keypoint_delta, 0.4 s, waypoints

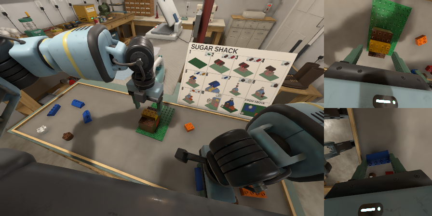R 125 395 58, -1 100 0, 9 0 100, 63. L -55 326 283, 0 100 0, 93 0 -37, 84. Base. Head 10 49. Camera 443, 0 75 66, 100 0 0

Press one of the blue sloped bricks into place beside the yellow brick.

R496481510475499518526499483 L425499508493501488506501515 B500500500
